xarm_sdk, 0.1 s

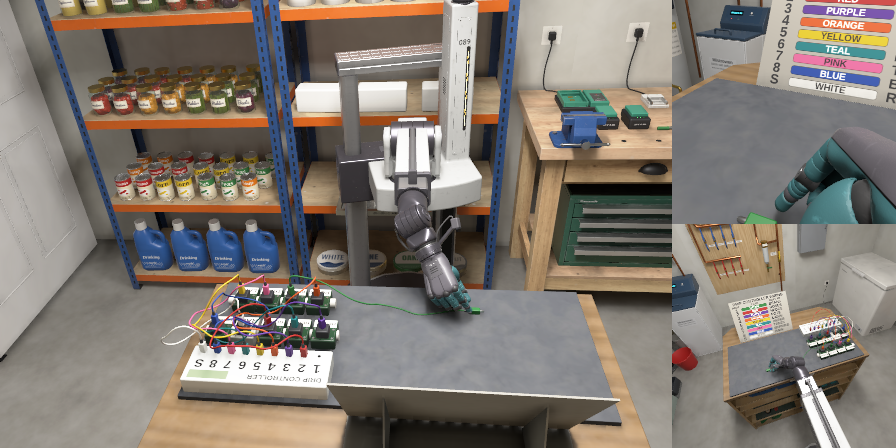R 698 -1 40, 12 56 -82, 98 -20 0, 7, tips 15 29 122, 15 67 123, 6 36 86, -8 31 78, -18 32 70. Base. Camera 1678 -335 925, -84 4 -54, 9 99 -7
arm.set_servo_cartesian([698.3, -1.5, 39.9, 180.0, -35.0, 78.5])
arm.set_gripper_position(67)
arm.move_thumb(14.9, 29.1, 121.7)
arm.move_index(15.4, 66.6, 122.8)
arm.move_middle(6.1, 36.3, 86.4)
arm.move_ring(-8.3, 31.0, 77.8)
arm.move_little(-18.3, 32.0, 70.2)
base.move(0.0, 0.0, 0.0)

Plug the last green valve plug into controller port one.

arm.set_servo_cartesian([700.7, 5.8, 31.6, 180.0, -35.1, 78.4])
arm.move_thumb(15.6, 29.2, 121.8)
arm.move_index(15.3, 66.7, 122.9)
arm.move_middle(6.3, 35.8, 85.7)
arm.move_ring(-8.3, 30.9, 77.4)
arm.move_little(-17.8, 32.5, 70.4)
base.move(0.0, 0.1, 0.0)
